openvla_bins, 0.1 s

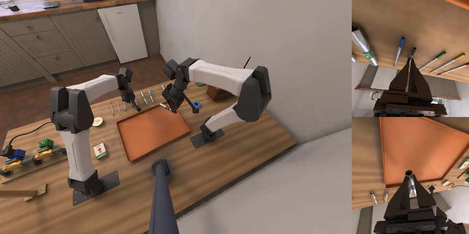R -9 -35 629, -40 53 75, -56 51 -65, 16. L -297 -97 784, -23 14 96, -85 44 -27, 5. Camera 630, 0 -52 -85

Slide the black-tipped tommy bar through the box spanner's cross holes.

128 128 128 128 128 128 19 128 125 125 128 128 128 0
